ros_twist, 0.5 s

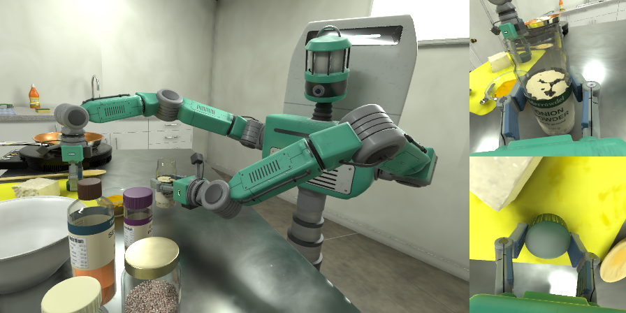R 616 -563 18, 0 0 -100, -54 -84 0, 53. L 511 -260 91, -3 -100 -9, -100 3 0, 52. Base. Camera 942 285 356, -78 -56 -26, -60 79 9

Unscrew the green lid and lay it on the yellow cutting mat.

right_twist: {linear: {x: 0.000, y: 0.000, z: -0.001}, angular: {x: 0.00, y: 0.00, z: -0.01}}
right_gripper: {position: 0.079}
left_twist: {linear: {x: 0.000, y: 0.000, z: -0.015}, angular: {x: 0.00, y: 0.00, z: 0.00}}
left_gripper: {position: 0.043}
cmd_vel: {linear: {x: 0.000, y: 0.000}, angular: {z: 0.000}}
